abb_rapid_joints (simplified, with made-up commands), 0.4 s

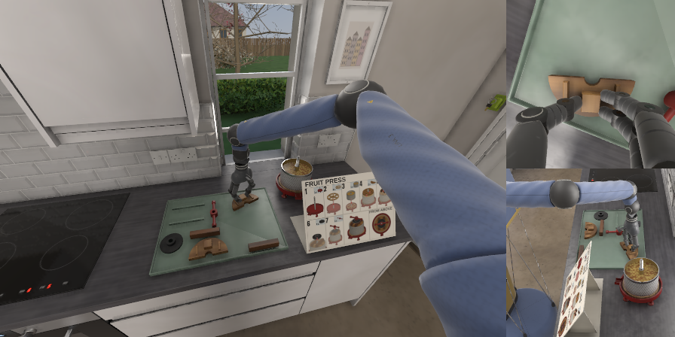R joints 101 9 -120 81 -63 15 40, 845 43 953, -1 1 -100, -55 84 1, 27, tips 0 -25 176, 15 25 178, -15 24 178. Torso joints 792. Base. Camera 147 -4 1624, 81 -1 -58, -1 -100 0
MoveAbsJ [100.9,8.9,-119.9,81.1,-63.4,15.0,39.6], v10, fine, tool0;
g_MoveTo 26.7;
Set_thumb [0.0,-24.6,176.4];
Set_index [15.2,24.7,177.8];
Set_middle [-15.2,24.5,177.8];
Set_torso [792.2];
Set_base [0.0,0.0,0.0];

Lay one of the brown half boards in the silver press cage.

MoveAbsJ [102.6,9.2,-119.5,81.9,-64.1,16.2,39.9], v60, fine, tool0;
g_MoveTo 11.0;
Set_thumb [0.0,3.4,164.4];
Set_index [15.2,3.7,169.8];
Set_middle [-15.2,2.5,169.8];
